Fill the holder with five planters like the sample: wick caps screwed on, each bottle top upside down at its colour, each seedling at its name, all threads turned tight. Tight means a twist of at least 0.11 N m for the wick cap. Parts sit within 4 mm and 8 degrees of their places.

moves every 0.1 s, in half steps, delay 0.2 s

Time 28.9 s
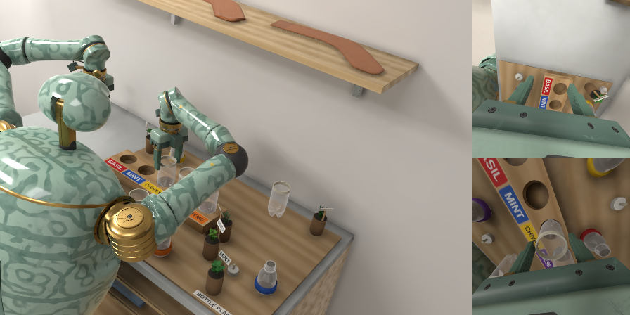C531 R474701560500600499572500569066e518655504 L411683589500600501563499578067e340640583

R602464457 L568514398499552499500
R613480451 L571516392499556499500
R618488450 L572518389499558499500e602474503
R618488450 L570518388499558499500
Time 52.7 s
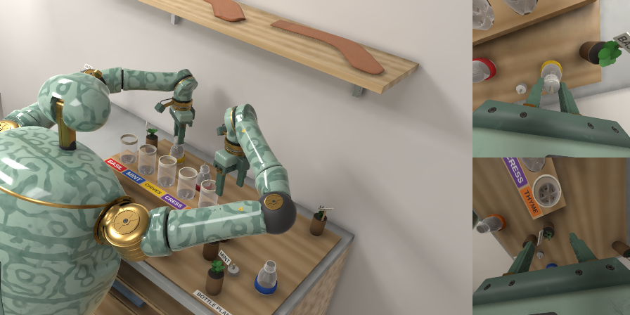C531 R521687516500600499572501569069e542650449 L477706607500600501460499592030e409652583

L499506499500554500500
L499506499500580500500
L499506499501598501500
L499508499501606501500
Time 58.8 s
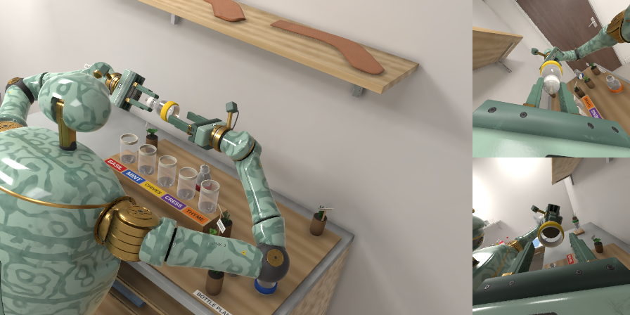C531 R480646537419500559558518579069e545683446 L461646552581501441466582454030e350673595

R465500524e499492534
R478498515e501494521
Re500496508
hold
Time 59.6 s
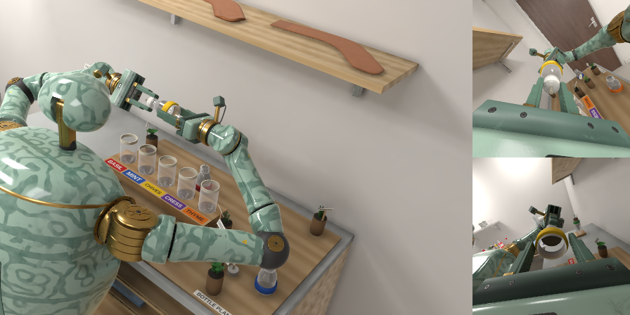C531 R472646543420500560559518579066e545680453 L461646552581501441466582454030e350673595

R500500500500500500497
R500498500
R499498499500500500497
hold
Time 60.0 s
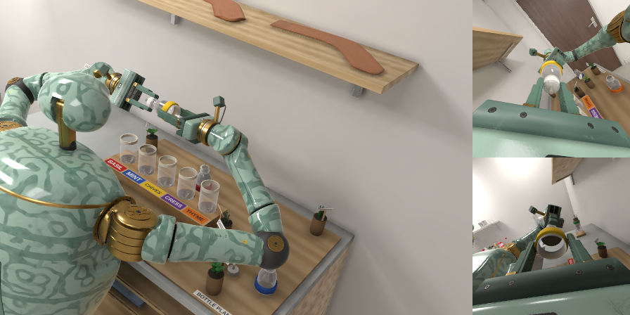C531 R472646543420500559558518579061e545680453 L461646552581501441466582454030e350673595

R500500497500500500497
hold
R499500499500500500497
R499498499
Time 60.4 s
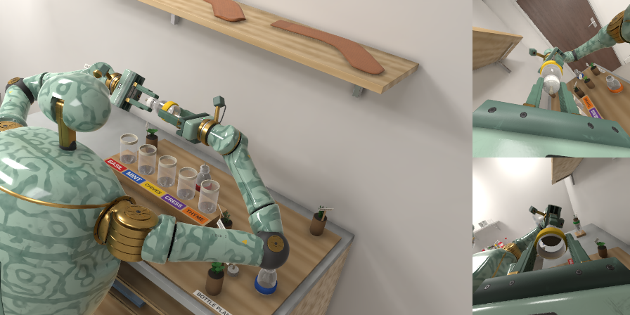C531 R472646543420500559559518579056e545680453 L461647552581501441466582454030e351673595

R499498499499500499497
R499498499500500500497
R499500499500500500497
R499500499500500500497
R499500499500500500497
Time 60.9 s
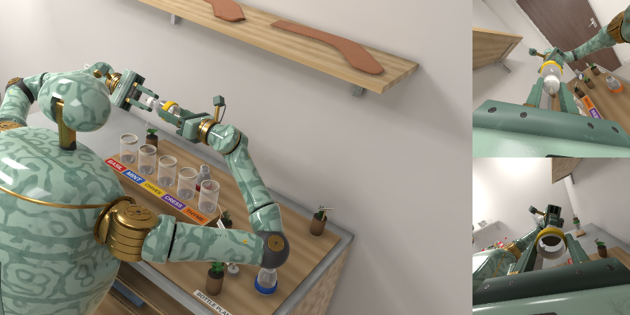C531 R472646543420500560559518579055e545680453 L461646552581500441466582454030e351673595

R500500500497500503497
R500498500478500515497
R500498500458500531497
R499500499438500547497
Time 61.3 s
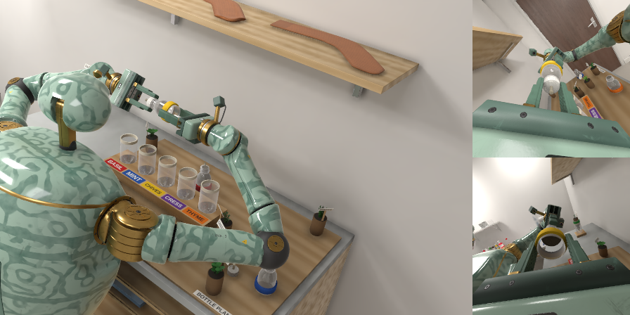C531 R472646543420500560558521579054e545680453 L461647552581501441466582454030e351673595

R499500499423500558497
R499498499416500562497
R499498499416500562497
R499500499416500562497
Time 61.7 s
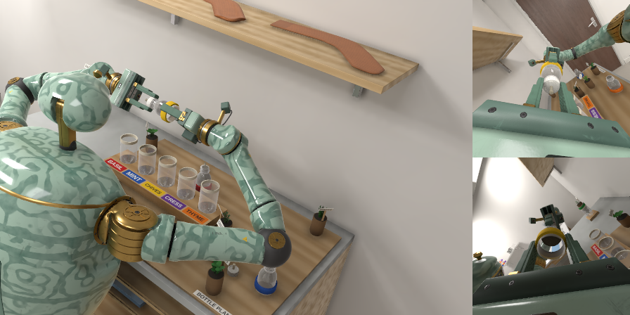C531 R472646543420500559540573555054e545677451 L461647552581501441466582454030e350672595

R499500499414500564500
R499498499416500562500
R499498499416500562497
R499498499414500564497
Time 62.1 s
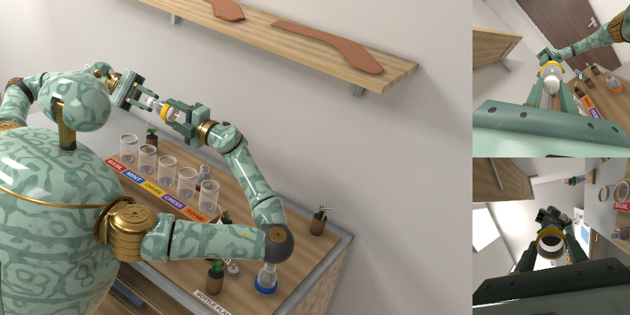C531 R472646543420500560498600498054e545671449 L461647552581501441466582454030e350673595

R499500499414500564497e498466486
R499500499416500562500
R499498499416500562500
R499498499416498562497
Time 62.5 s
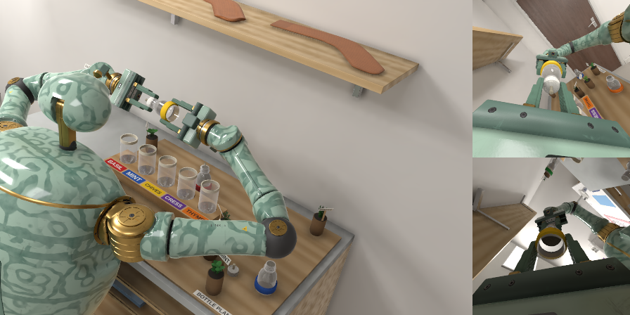C531 R472646543420500560456569442054e545665447 L461647552581501441466582454030e350673595

R499498499414498564497
R499500499414500564500
R499500499416500562500
R499500499417500564497
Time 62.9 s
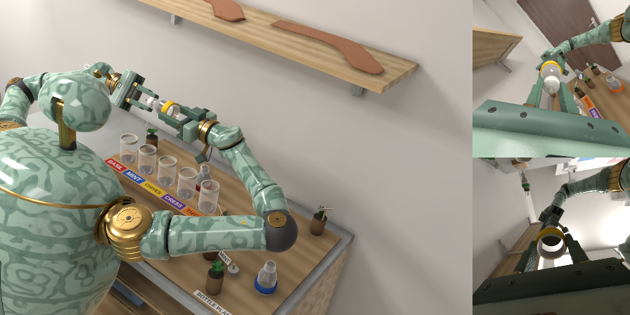C531 R472646543420500560440498420054e544659445 L461646552581500441466582454030e350673595

R499498499419500562497
R499498499426500556500
R499498499441498545500
R499500499465498527500
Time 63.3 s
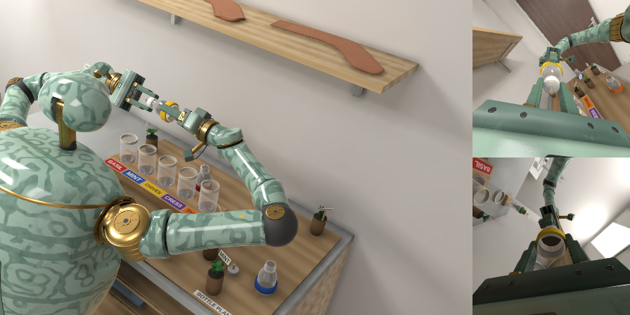C531 R472646543420500560457430443054e543653443 L461646552581501441466582454030e350672595

R500500500487500509500
hold
L499498499503500497500
R501500499499500501497
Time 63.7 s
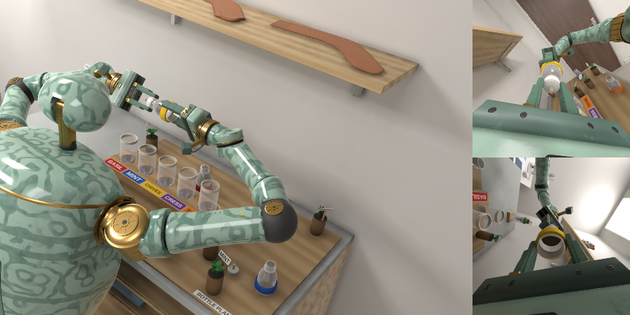C531 R472646543420500560470413460054e542651443 L461647552581501441466581453030e350673595

hold
hold
R499500499491502505500
R499500499487502509500
R499498499490500507500
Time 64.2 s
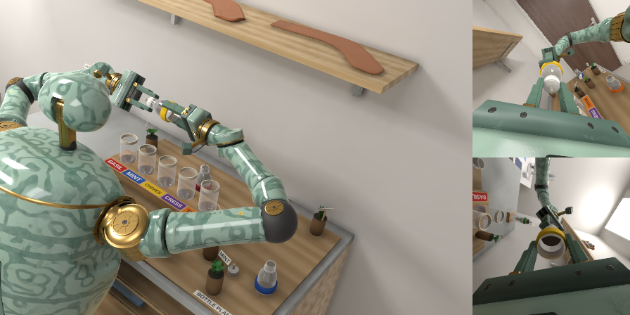C531 R472646543420500560471413460054e542650443 L461647552581501441466582454030e351673595

hold
hold
R499500499499500501497
R499500499499500501497 L499500499
